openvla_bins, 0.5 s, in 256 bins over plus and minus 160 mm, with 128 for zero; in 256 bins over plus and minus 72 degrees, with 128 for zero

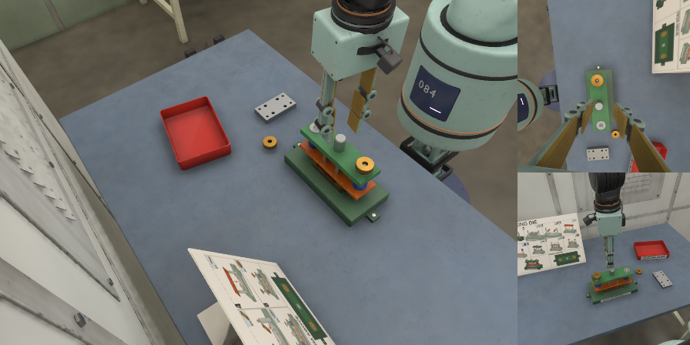R 163 -94 766, 5 58 82, -91 35 -19, 52. Base. Camera 790, -6 -58 -81

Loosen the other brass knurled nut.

164 161 120 132 160 173 75 128 128 128
